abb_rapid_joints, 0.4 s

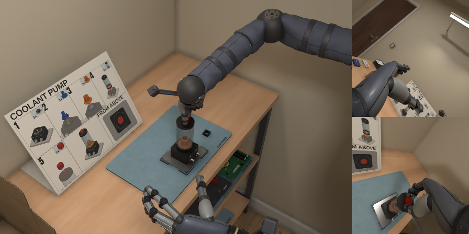R joints 90 23 -105 80 69 -103 139, 593 -200 1040, 0 0 -100, 15 -99 0, 18, tips 15 30 124, 24 64 125, 6 62 125, -10 43 56, -22 42 51. L joints -3 30 -1 129 15 -19 103, 532 206 1226, 60 -79 11, -77 -61 -19, 96, tips 15 12 123, 21 -106 124, 4 -106 125, -13 -107 122, -28 -104 102. Torso joints 816. Camera 426 673 1860, 16 -72 -68, -97 -23 0
T_ROB_R: MoveAbsJ [90.4,23.4,-105.3,80.5,68.6,-103.1,138.6], vmax, fine, tool0;
T_ROB_R: g_MoveTo 18.4;
T_ROB_R: Set_thumb [14.8,29.6,124.1];
T_ROB_R: Set_index [23.5,63.5,125.5];
T_ROB_R: Set_middle [5.5,62.4,125.0];
T_ROB_R: Set_ring [-10.0,43.2,55.6];
T_ROB_R: Set_little [-21.8,41.8,50.9];
T_ROB_L: MoveAbsJ [-2.6,30.4,-1.2,128.7,14.8,-18.7,103.2], vmax, fine, tool0;
T_ROB_L: g_MoveTo 96.0;
T_ROB_L: Set_thumb [15.0,12.0,123.1];
T_ROB_L: Set_index [21.1,-105.6,124.2];
T_ROB_L: Set_middle [4.0,-106.2,125.3];
T_ROB_L: Set_ring [-12.6,-106.9,121.5];
T_ROB_L: Set_little [-28.1,-104.4,102.2];
Set_torso [816.0];

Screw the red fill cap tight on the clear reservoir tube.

T_ROB_R: MoveAbsJ [90.4,23.5,-104.6,80.5,68.3,-103.6,138.3], vmax, fine, tool0;
T_ROB_R: g_MoveTo 27.3;
T_ROB_R: Set_thumb [14.9,24.3,124.3];
T_ROB_R: Set_index [23.8,68.6,125.8];
T_ROB_R: Set_middle [5.5,67.2,125.1];
T_ROB_R: Set_ring [-10.2,43.5,55.4];
T_ROB_R: Set_little [-21.4,41.8,50.9];
T_ROB_L: MoveAbsJ [-2.6,30.4,-1.2,128.7,14.8,-18.6,103.2], vmax, fine, tool0;
